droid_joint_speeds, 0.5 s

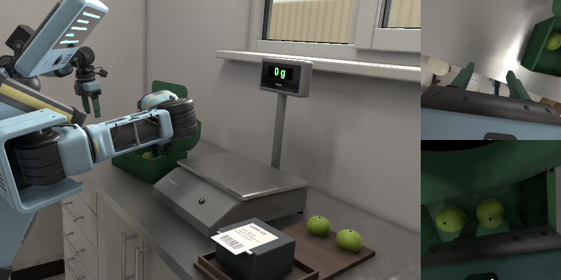R joints 130 11 -99 87 -93 80 -104, 562 -4 30, 25 0 -97, -1 -100 0, 51. L joints 153 60 -99 116 -74 96 -125, 454 293 170, 17 0 -99, 0 -100 0, 69. Torso joints 380. Base. Camera -229 -1063 464, 67 70 -25, 73 -68 5

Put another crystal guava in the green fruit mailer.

[0.22, 0.05, 0.11, 0.08, 0.21, 0.17, 0.01, 0.37, 0.00, 0.00, 0.00, 0.00, 0.00, 0.00, 0.00, 0.37, -0.001, 0.000, 0.000, 0.000]
